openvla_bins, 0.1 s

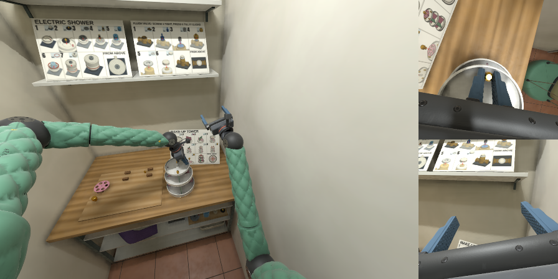R 19 -137 723, -41 -72 57, 90 -41 12, 110. L -151 146 914, 36 70 62, 23 57 -79, 14. Base. Camera 1713, 0 -80 -59

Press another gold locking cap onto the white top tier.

128 128 128 128 128 128 255 128 129 129 128 128 128 0 128 128 128
